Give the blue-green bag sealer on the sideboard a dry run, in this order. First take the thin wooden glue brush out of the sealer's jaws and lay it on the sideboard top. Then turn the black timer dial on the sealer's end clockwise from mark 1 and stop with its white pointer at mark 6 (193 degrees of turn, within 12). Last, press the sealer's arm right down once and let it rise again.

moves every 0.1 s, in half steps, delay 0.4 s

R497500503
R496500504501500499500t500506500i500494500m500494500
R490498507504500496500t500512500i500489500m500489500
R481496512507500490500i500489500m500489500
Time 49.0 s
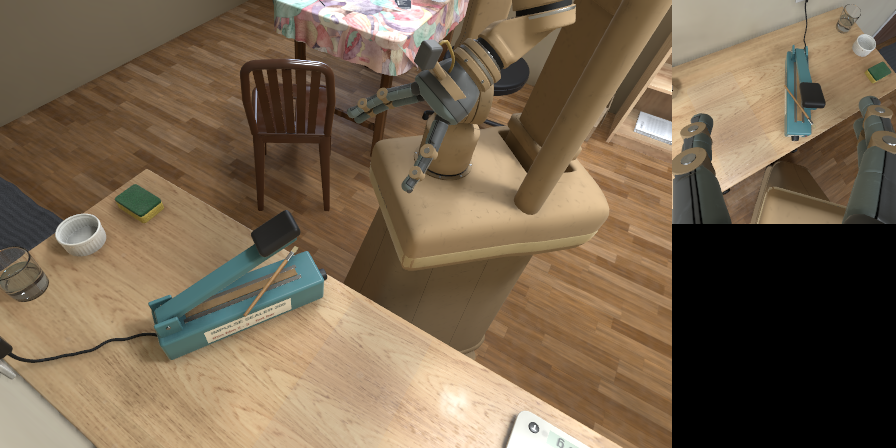C551 R516587352430566474453484587106t500437622i510562623m490562623e560551421

R475494518510500485500t500510499i500490499m500490499
R468492525515500481500t500507499i500490499m500490499
R461490531516498476500t500506500i500489500m500489500
R456490535514494474500t500505500i500488500m500488500
R452490537509490472500t500506500i500488500m500488500
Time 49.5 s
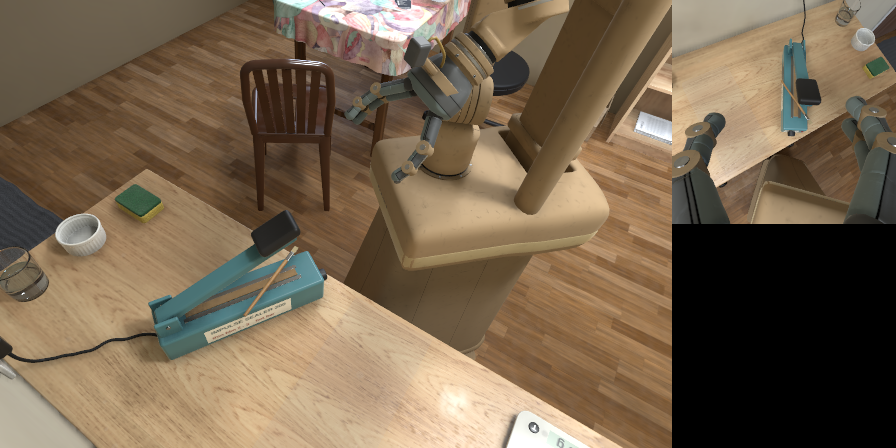C551 R514586354433571477452483586090t500447623i510552624m490552624e561551421

R452490537505486473500t500507500i500488500m500488500
R455492537501484475500t500508500i500488500m500488500
R456492538498480477500t500509500i500488500m500488500
R458494537492478480500t500509500i500488500m500488500
R459496536486476483500t500509500i500495500m500495500
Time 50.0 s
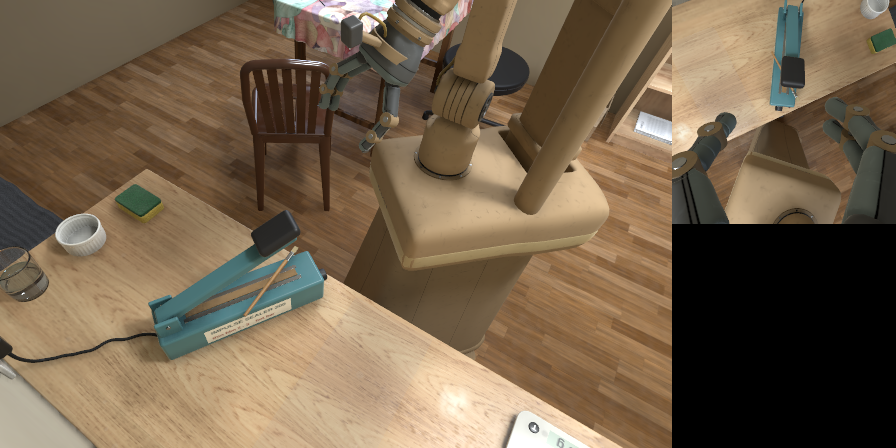C551 R504584363454587482443486581065t500456622i510536623m490536623e560551414

R459498536482476487500t500511500i500495500m500495500
R461498534480476491500t500512500i500497500m500497500
R464498534480476494500t500503499i500496499m500496499
R467500532480480497500t500513496i500488496m500488496
R471500527480484499500t500504500i500499500m500499500
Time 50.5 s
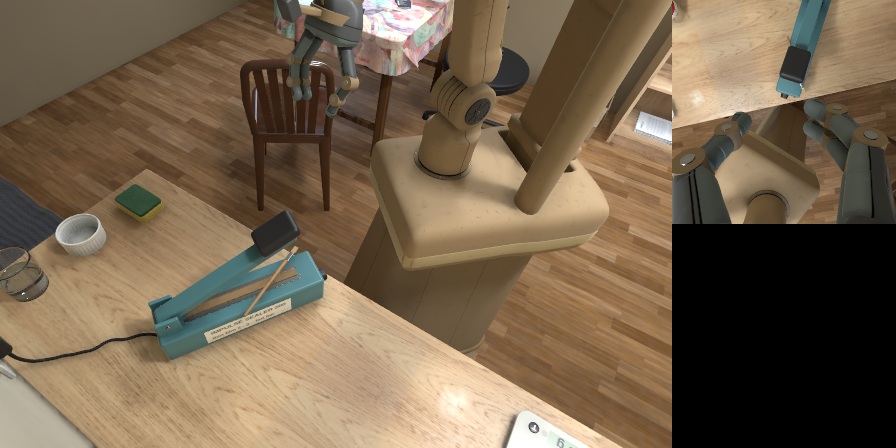C551 R493582372478592468427506568039t500469622i510522623m490522623e551552410

R478500521486488500500t500510498i500494499m500494499
R485500514492492500500t500517494i500490497m500490497
R493502510t500498501i500504501m500504501
hold
hold
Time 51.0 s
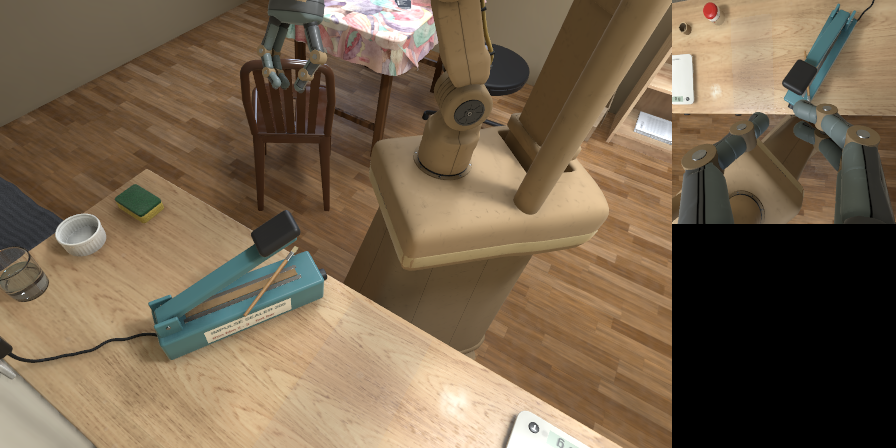C551 R484582379490585448416521550018t500482621i510514622m490514622e539555412

Rt500495502
hold
hold
R497500503
R496500504
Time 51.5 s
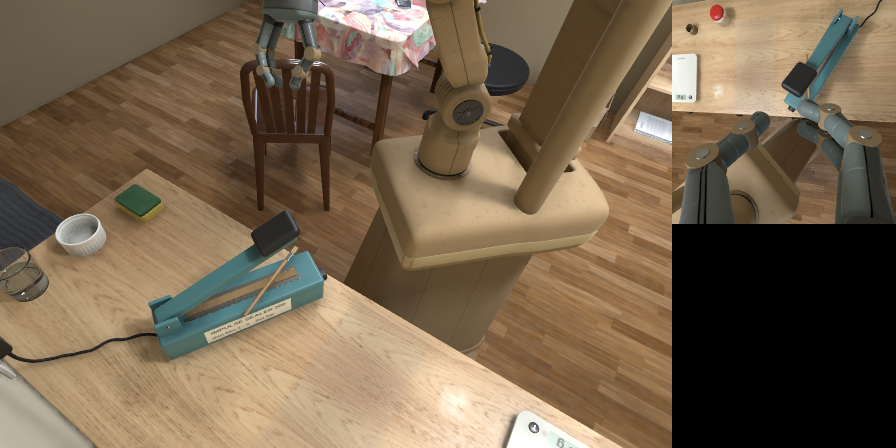C551 R483582380492583446415522547022t500481622i510518623m490518623e537556413

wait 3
R499502501
R499508501e501508501
R498514504e500516500
R498522504e500524500
R499530501e500530500
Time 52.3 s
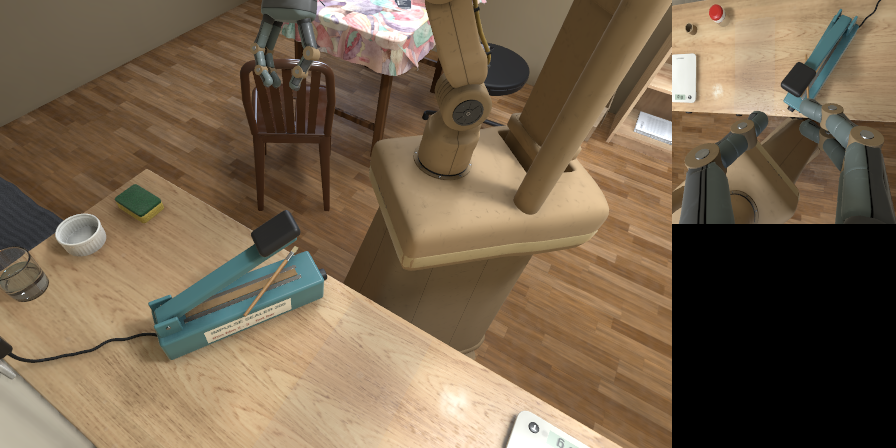C551 R483582380492584446415522547024t500480622i510519623m490519623e536556413

R499536501e501536499
R499542501e503538500
R497548503e506538500
R497546503e506538500
R500540503e503538500
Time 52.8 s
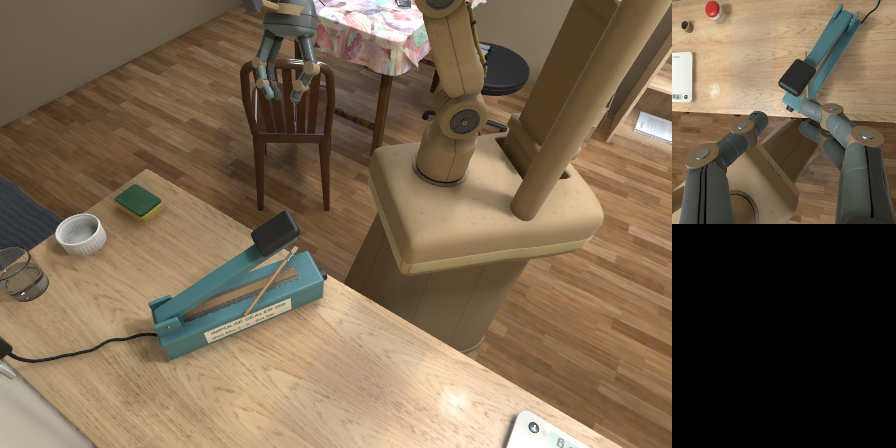C551 R483588380492584446415522547024t500480622i510519623m490519623e536561413

R500540503e503538500
R499538501e500538500
R497538503e500538500
R497538503e500538500
R500536503e500538500
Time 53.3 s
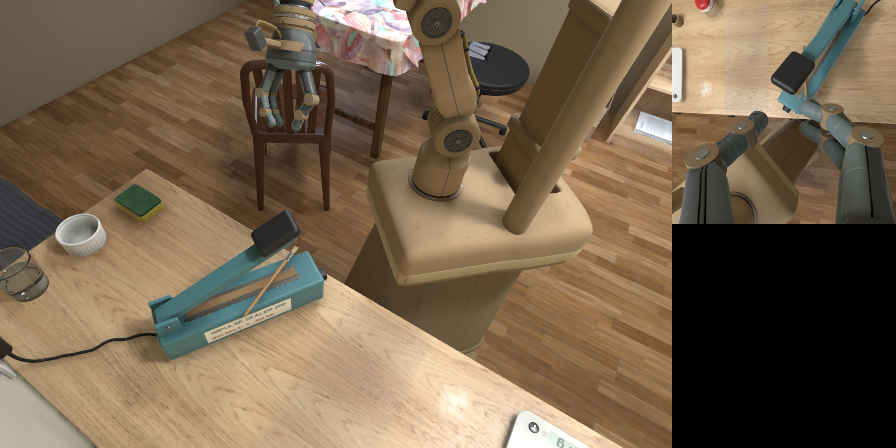C551 R483600380491584446415522547024t500480622i510519623m490519623e537571413

R500538503e501538501
R499540501e500538500
R499538501e500540500
R497536503e500540500
R497536503e500538500
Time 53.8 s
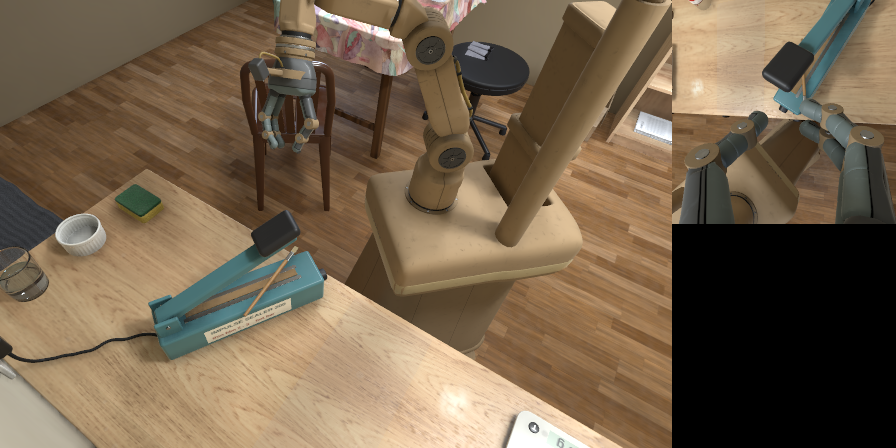C551 R483611380492584446415522547024t500480622i510519623m490519623e537582413

R499538501e501538501
R500538503e501540501
R500542503e501540501
R497542503e500540500
R499538501e500540500
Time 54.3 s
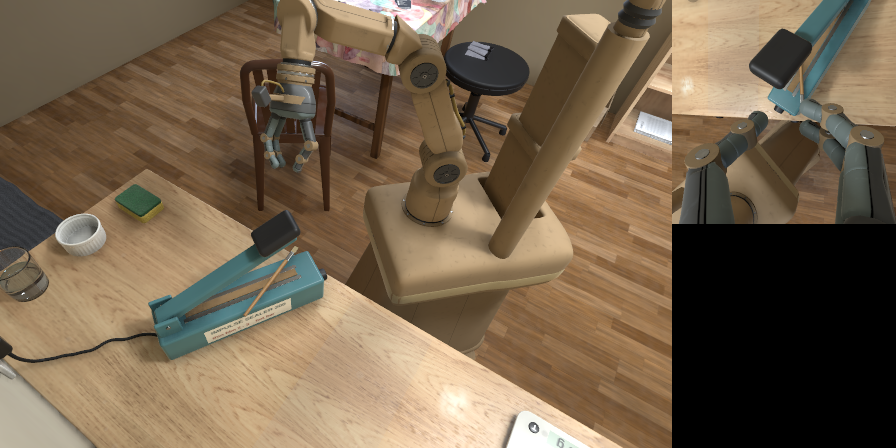C551 R483622380491584446415522547024t500480622i510519623m490519623e537592413

R499540501e500540500
R499538501e500540500
R499536501e500540500
R500538503e500540500
R498540504e500540500
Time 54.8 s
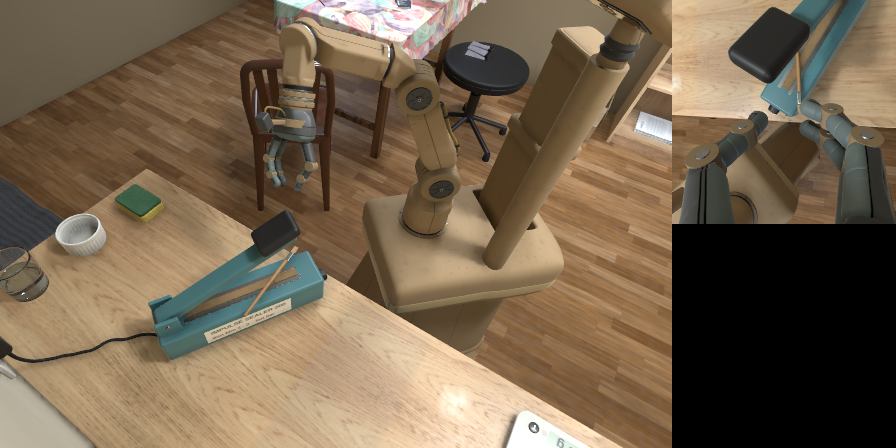C551 R483633380491584446415522547024t500480622i510519623m490519623e537603413

R497540503e500540500
R499538501e500540500
R499540501e500540500
R499540501e500540500
R499540501e501540501
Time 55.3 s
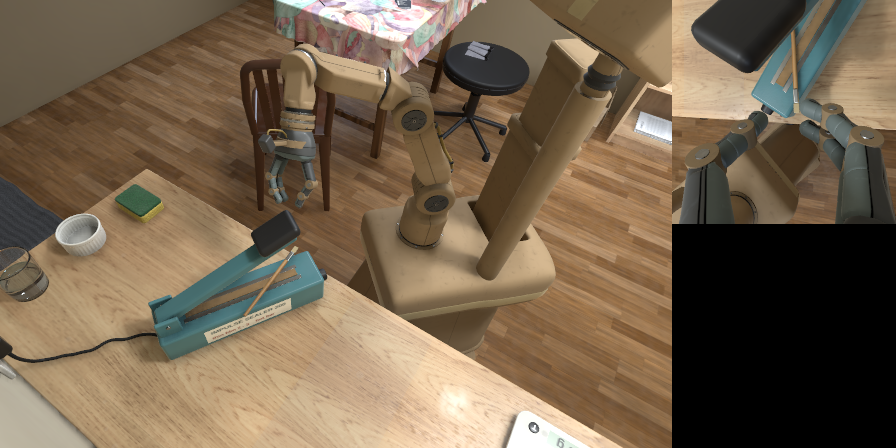C551 R483644381492584446415522547024t500480622i510519623m490519623e537615413

R499540501e500540500
R499540501e500540500
R500538503e500540500
R500532503e497542500
R497524503e494538500
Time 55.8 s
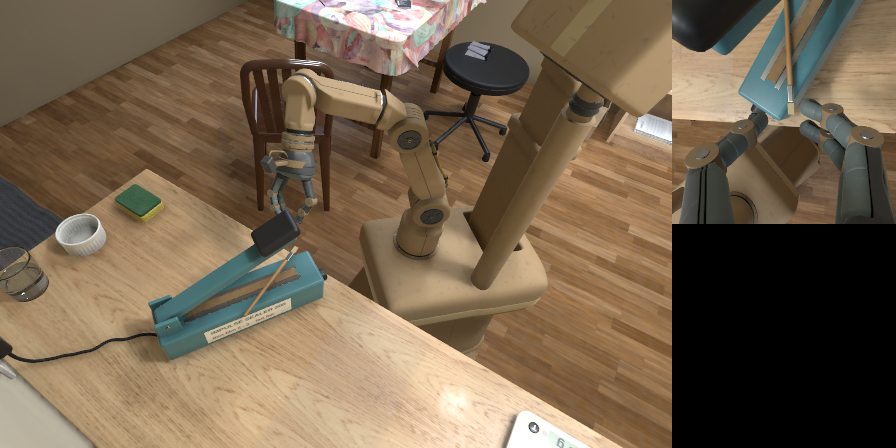C551 R483655380491584446415522547024t500480622i510519623m490519623e537626413

R499516501e497524500
R499510501e500510500
Re500502500
hold
hold
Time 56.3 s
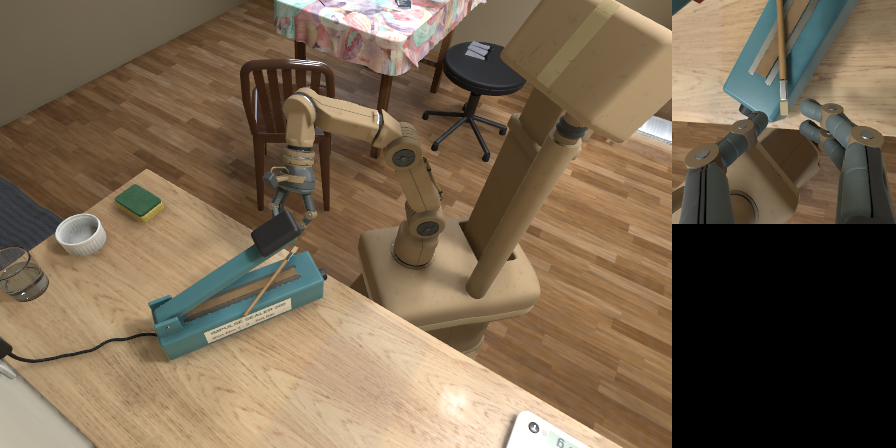C551 R483663380491584446415522547024t500480622i510519623m490519623e536637413

R499506499
R497512494
R498520489
R498526483499502501500
R498532480
R498534480
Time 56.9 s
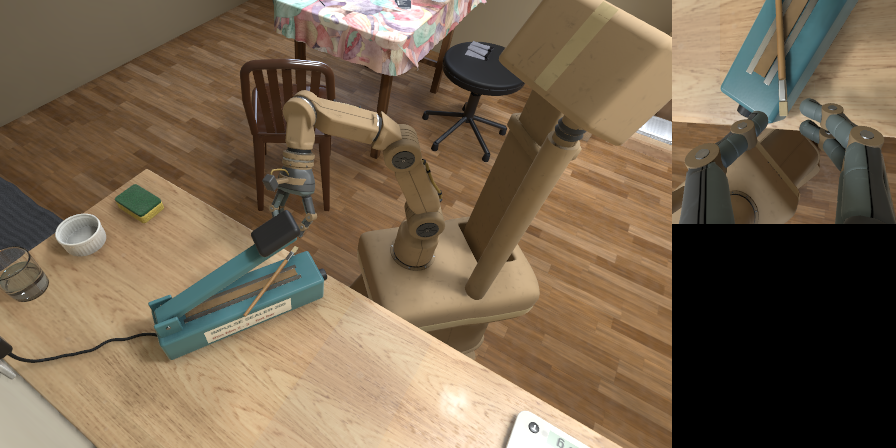C551 R483665380492584446415522547024t500480622i510519623m490519623e537638413

R498528483
R496520487
R497512494
R497508497
hold
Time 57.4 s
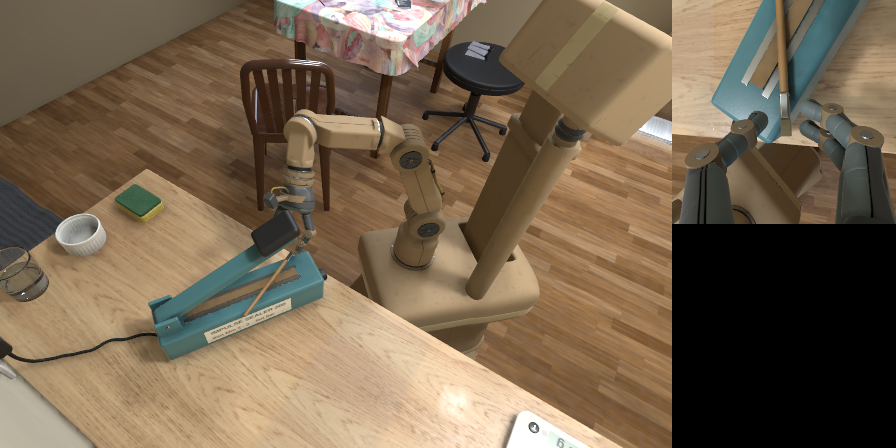C551 R483672375491583445415522548024t500480622i510519623m490519623e539637412

hold
hold
Rt500505500i500496500m500496500
hold
Rt500505500i500495500m500495500
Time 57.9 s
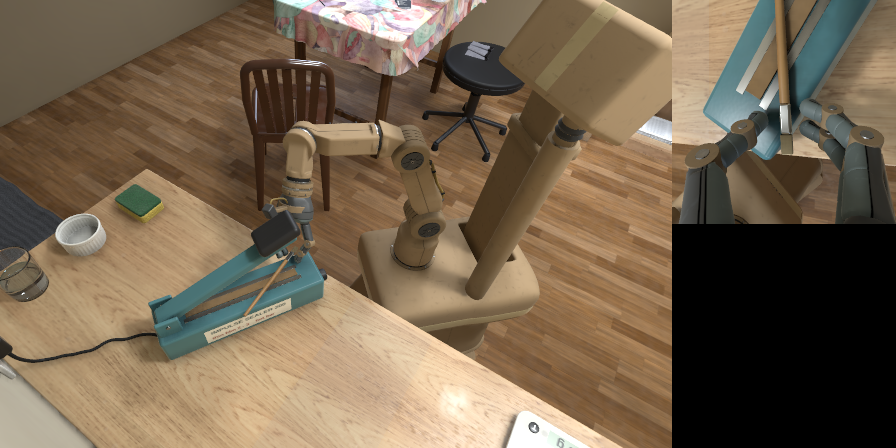C551 R482675373491583445415522548024t500480622i510519623m490519623e540637411

Rt500505500i500495500m500495500
Rt500505500i500495500m500495500
Rt500505500i500495500m500495500
Rt500505500i500495500m500495500
Rt500505500i500495500m500500501
Rt500502500i500499500m500499500
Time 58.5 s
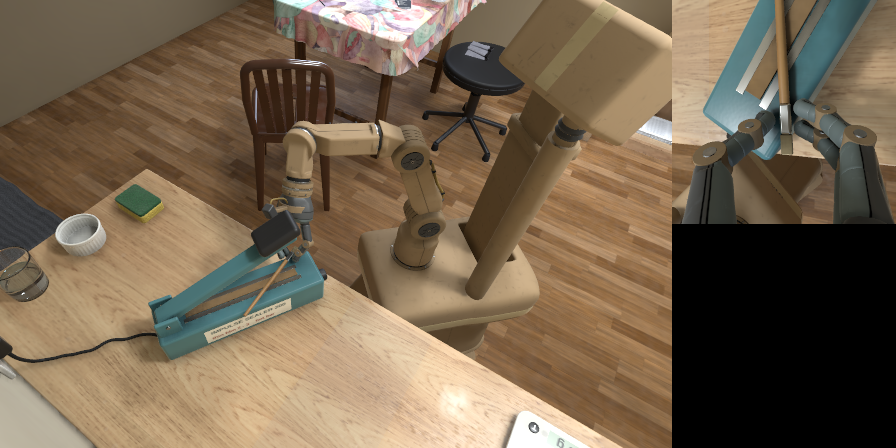C551 R482675373491583445415522548012t500487622i510513623m490513623e540637411

Rt500505497i500497498m500495498
Rt500509495i500493497m500491496
Rt500511494i500491496m500489495
R500498503
R501490507
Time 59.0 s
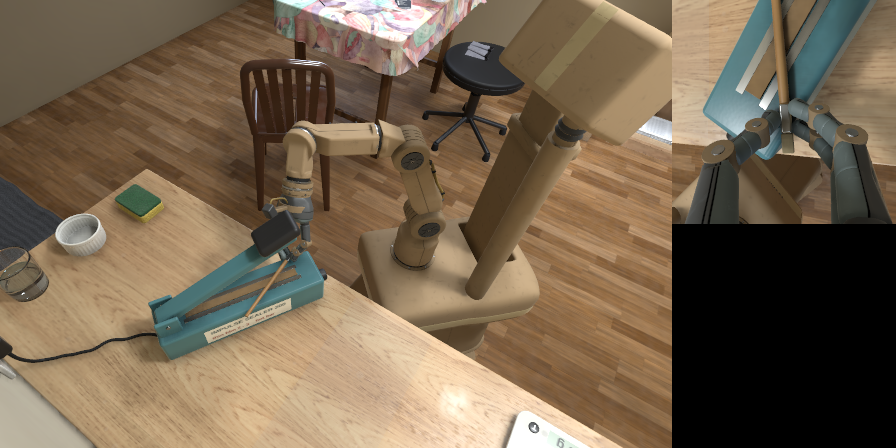C551 R482675373491583445415522548006t500490623i510510624m490512624e540637411

R501484513t500505498i500496499m500491497
R502478517
R502478517
R501482513i500496498
R498488510
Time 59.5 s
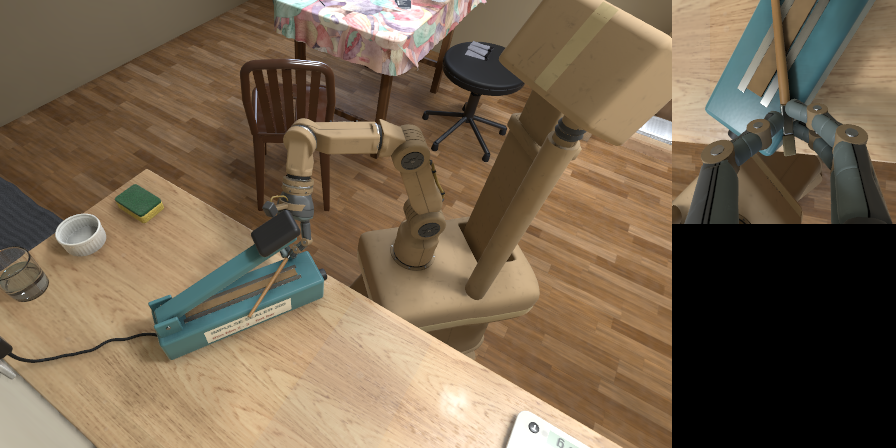C551 R483674374491583445415522548002t500493621i510508622m490511623e540637411

hold
hold
hold
R497500506500504500500
R491502511499510501500
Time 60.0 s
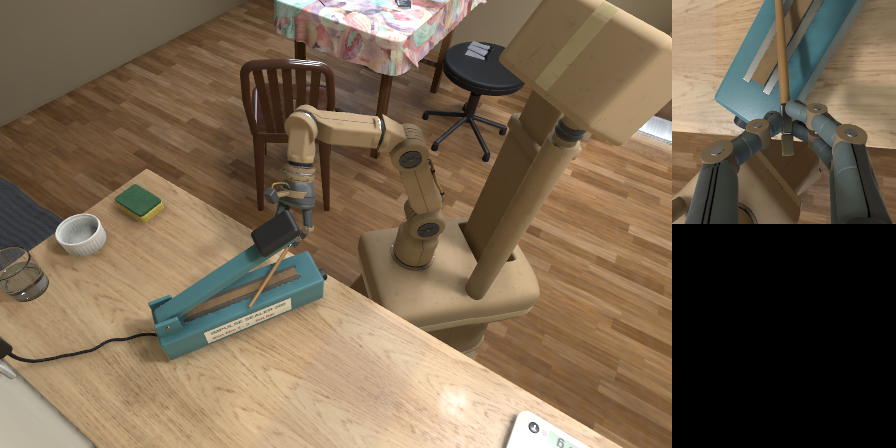C551 R483669377490583445415522548002t500492621i510508623m490510623e539637412

R483504516499516501500
R477504522498524504500
R471508527500530506500
R467512532500534506500
R467520529501536507500
R468532522504536504500t500507497i500495498m500491496
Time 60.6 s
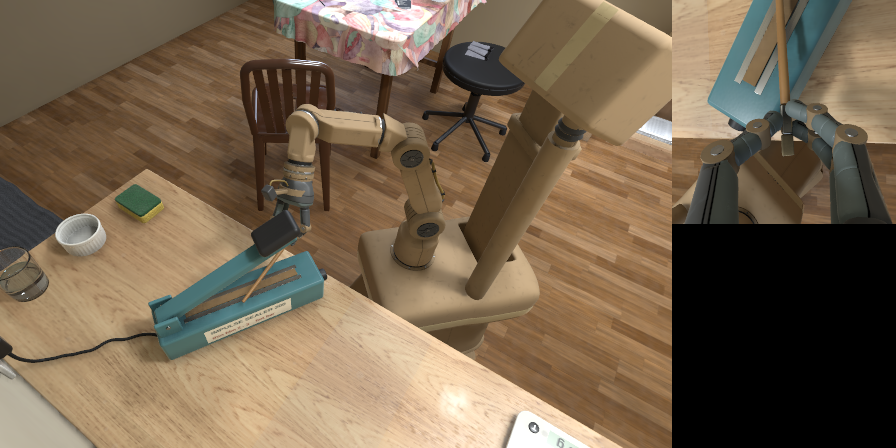C551 R481670379486583446418522554002t500492621i510508623m490510623e540637413

R470544512511532500500t500508496i500494497m500490495
R473556503516528496500t500509496i500493497m500489495
R480560497517522495500
R486558491517516495500
R492548491513510493500
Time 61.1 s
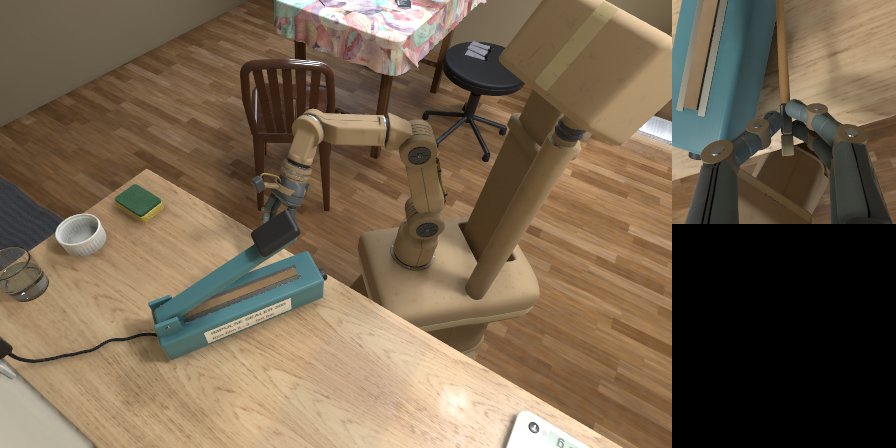C551 R472675386466582454438517577002t500492621i510508623m490510623e544635413

R495536494509504495500
R497522497t500505498i500496498m500492496
R500512500501502499500i500497499
hold
hold
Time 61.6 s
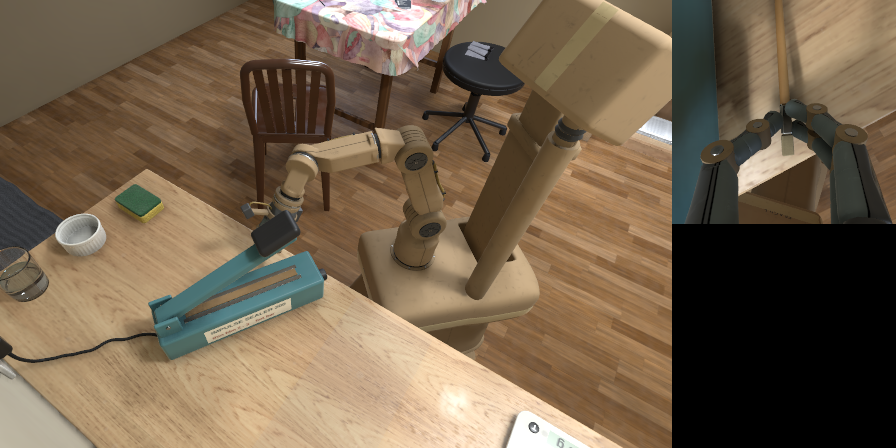C551 R467690384463589474454507589002t500492621i510508622m490510623e540637410

hold
Rt500503499i500499499m500495498
Rt500499500i500499500m500499500
Ri500501500m500501500
Rt500498500i500502500m500502500
R499500501t500498500i500503500m500503500
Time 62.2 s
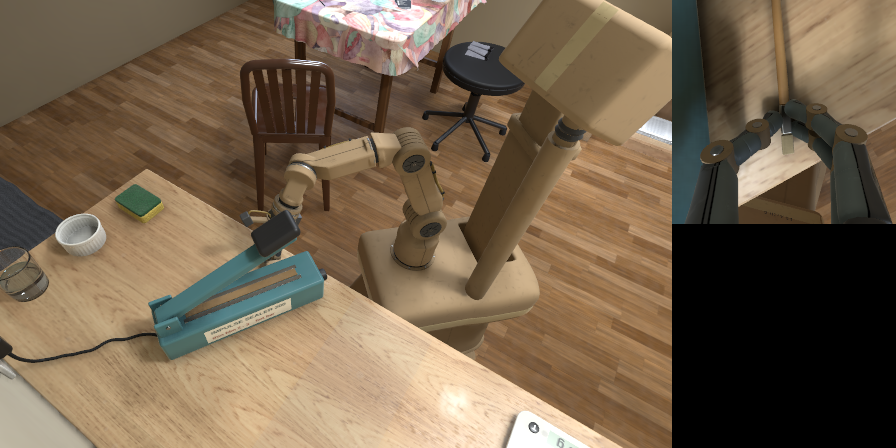C551 R467693384464590476456506589002t500492622i510507622m490510623e539637409

Rt500497500i500504500m500503500
Rt500491500i500510501m500509500
Rt500489500i500511501m500510500
Ri500510501m500509500
Rm500508500
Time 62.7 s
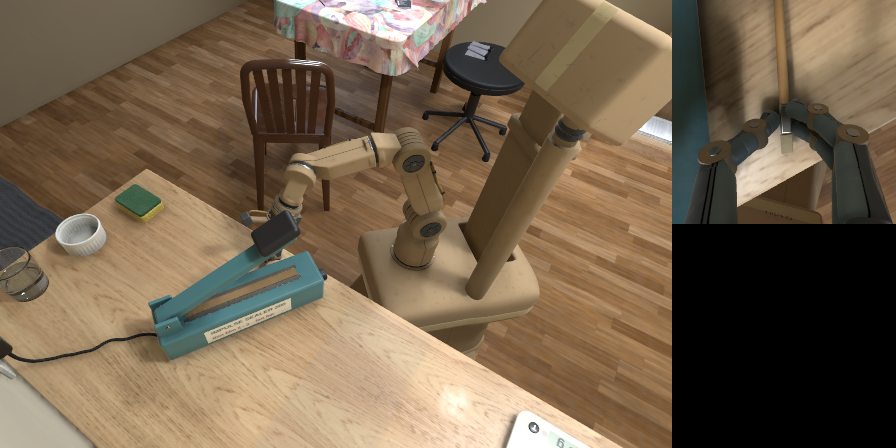C551 R467693384464590476456506589006t500489622i510509622m490512623e539637409

Rm500506500
Rt500499500
R499500501
hold
R498496504501496501500m500500501
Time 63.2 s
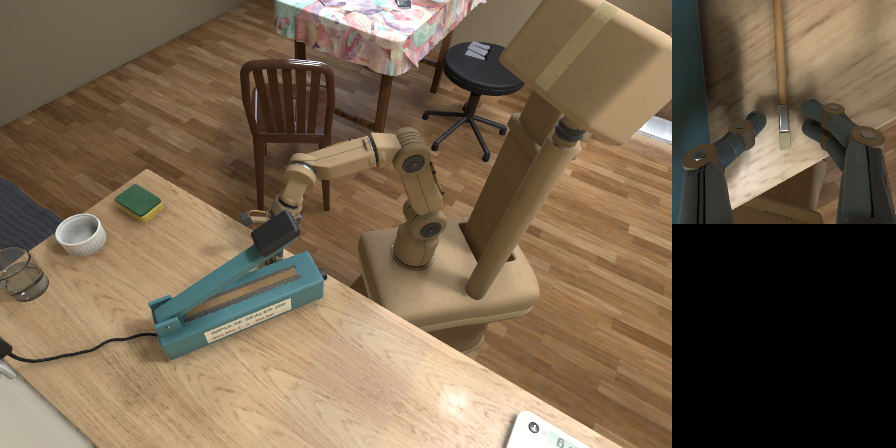C551 R467693384464590476456506589028t500478622i510520623m490521623e539637409

R501490507507492504500m500499500
R504484513517482509500m500497500
R508478517529468514500
R511472520542454518500
R515468519553440524500
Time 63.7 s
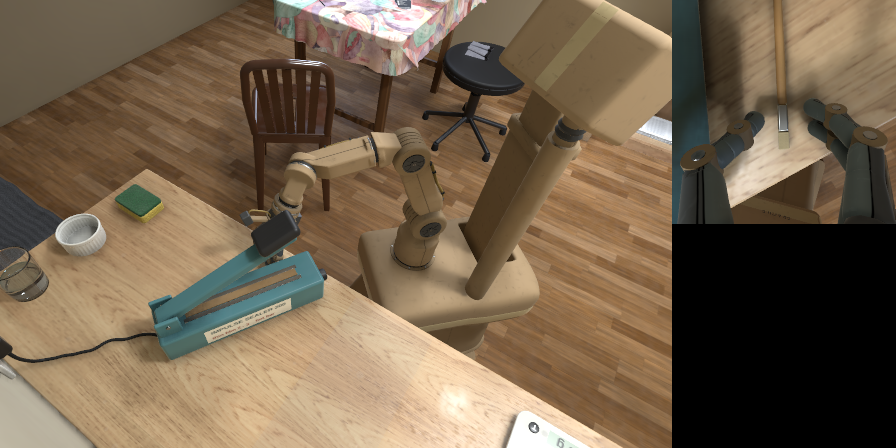C551 R467693384463590476454504589031t500478622i510521623m490525623e539637409

R519466515559432527500m500499500
R522464506560430526500
R527464499560430523500
R531464492560430523500
R536462486560430523500
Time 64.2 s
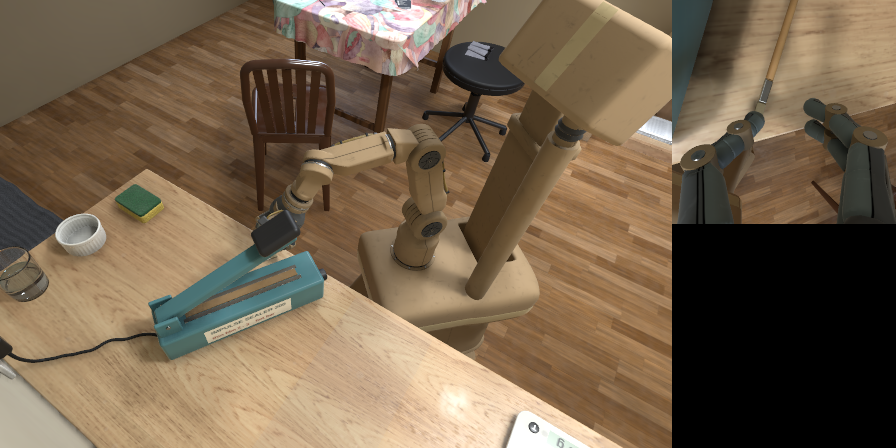C551 R470685389453588493425465556030t500478622i510521623m490523623e546635410

R540460481560430523500
R542460480560430523500
R544460480560430526500
R546458479561432530500
R543458479561434533500
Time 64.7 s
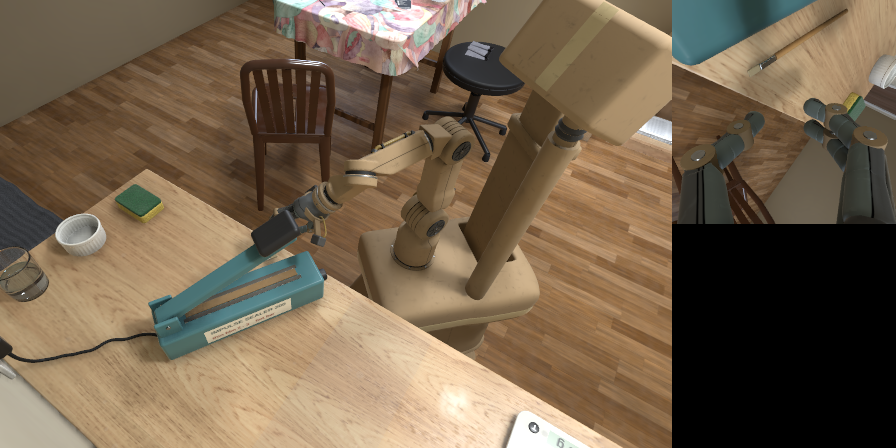C551 R479674387433575502428437471030t500478622i510521623m490522623e560633414

R540458479560438537500
R537456478560440540500
R538458476561442544500
R536458474559444548500
R535460476554452545500
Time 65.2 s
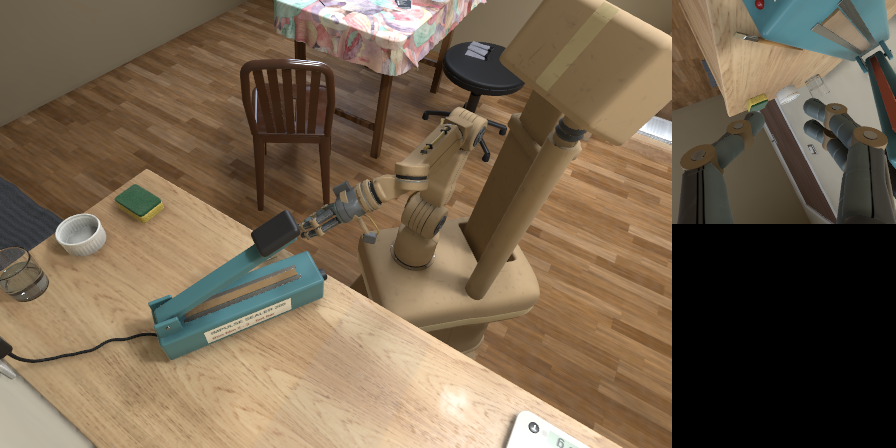C551 R492662381416553490487462408030t500478622i510521623m490522623e571636428

R530468480544460541500
R523478484533470532500
R516486491522482520500
R507492496510490510500
hold
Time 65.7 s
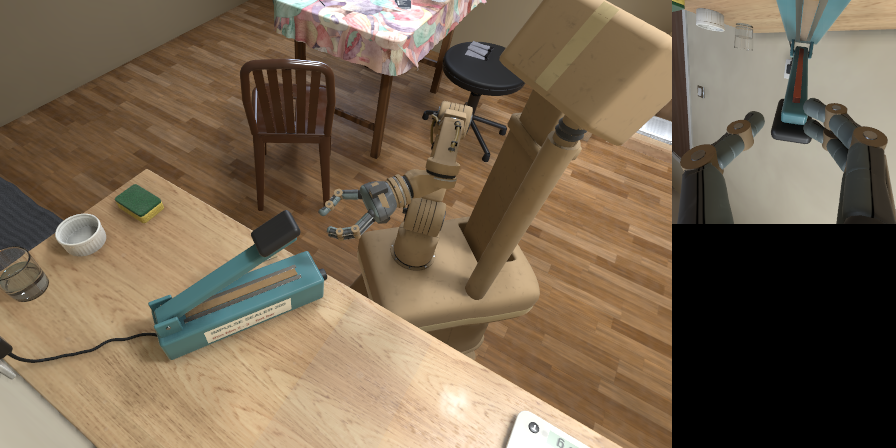C551 R503650373410525465540522411030t500478622i510521623m490522623e569642443

R497500500500500500500
hold
hold
R497504503
R497512503e500514500
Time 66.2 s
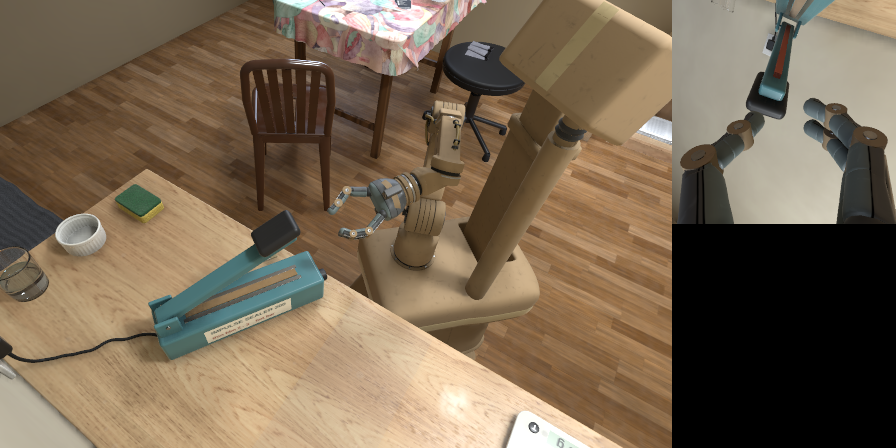C551 R506647371412518457547540421030t500478622i510521623m490522623e567645448

R499524501e500528500
R497536500e499538499
R496546501e500542500
R497554503e500544503
R499550501e499542501
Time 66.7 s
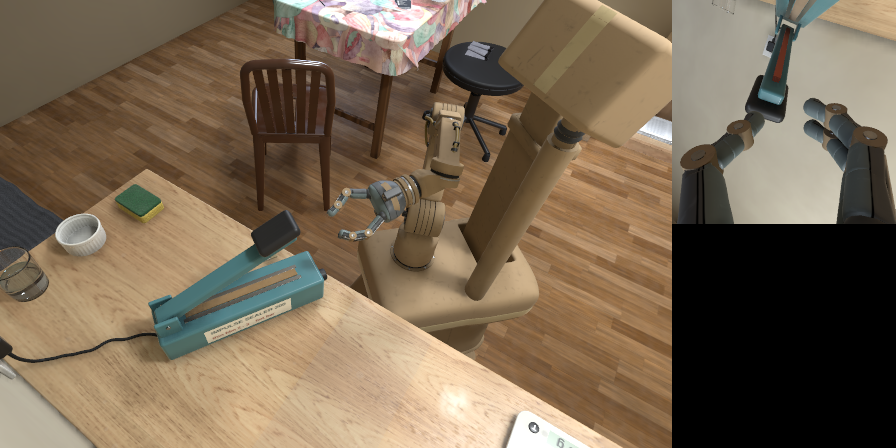C551 R506649371411518457546540421030t500478622i510521623m490522623e567646447

R499542501e500540500
R497540503e500540500
R497540503e500540500
R497540500e500540500
R497540500e499540499
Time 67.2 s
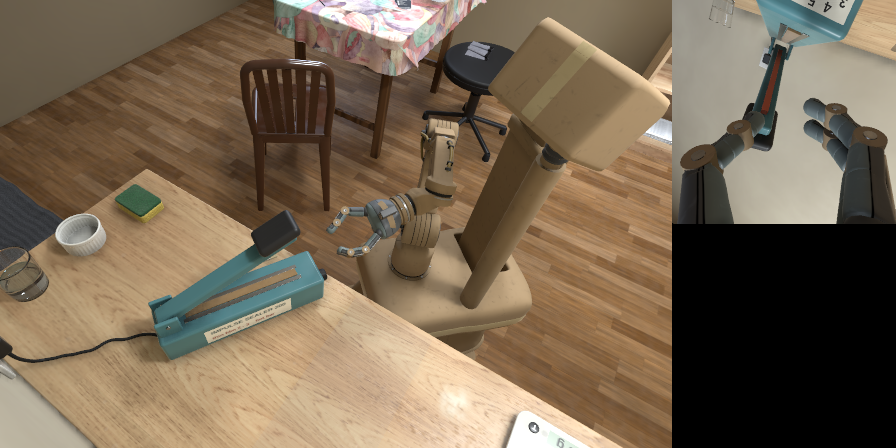C551 R506662371411518457546540421030t500478622i510521623m490522623e567657448

R499540501e500540500
R497538503e500540500
R497540503e500540500
R499540501e500540500
R497538500e500540500
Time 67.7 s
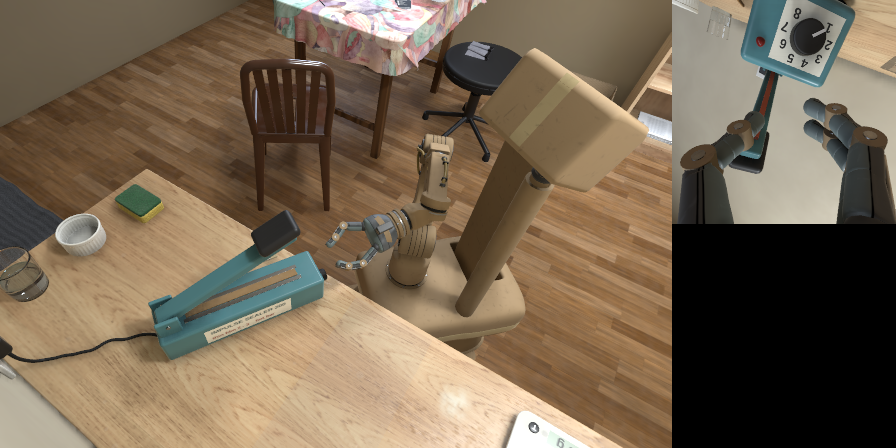C551 R506673371411518457546540421030t500478622i510521623m490522623e567668448

R497532500e500540497
R499520501e499532499
hold
hold
hold
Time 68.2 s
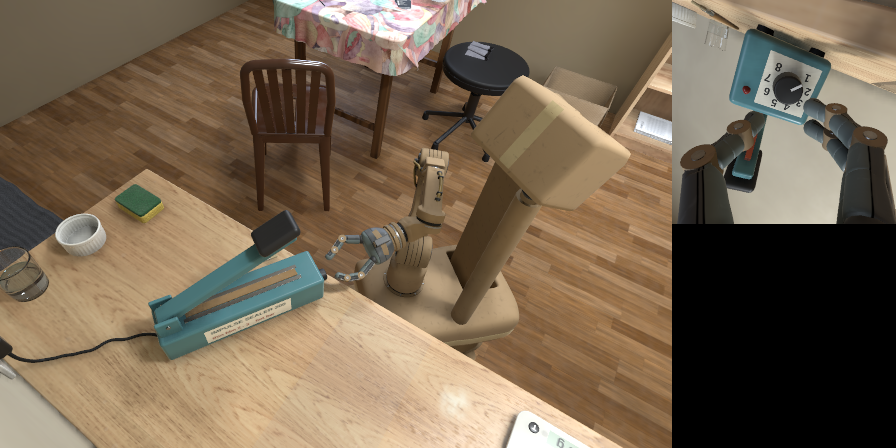C551 R506684371412518457546540421030t500478622i510521623m490522623e567680448

hold
Rt500499500i500501500
R496502501t500497500i500503500m500503500
R493504501
R489506500
R484508498
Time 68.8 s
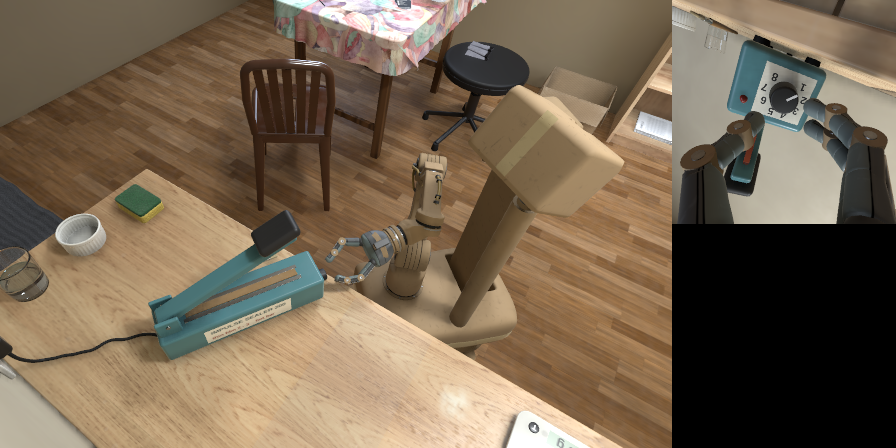C551 R506685371412518457546540421030t500478622i510521623m490522623e567683447

R483508497i500501500
R482506495500498500500
R483504497
R486502497
R490502498
